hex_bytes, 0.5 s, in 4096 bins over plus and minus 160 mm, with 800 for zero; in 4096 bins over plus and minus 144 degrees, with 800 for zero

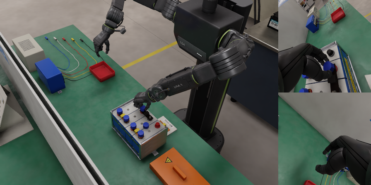R -186 787 1072, 0 100 0, -80 0 -61, 21, tips 13 16 105, 13 62 105, 5 36 62, -9 34 56, -18 33 50. L 17 899 807, 0 100 0, 85 0 -52, 20, tips 11 -22 104, 20 -55 105, 5 -54 105, -9 -35 48, -18 -35 43. Base. Camera 1055, 0 71 71, 100 0 0

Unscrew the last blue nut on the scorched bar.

8057FF7FE800800800BEE80080080080080080080080080080080080080080080080C81080C7FC80471EEFF800800800800800800800800800800800800800800800800800800
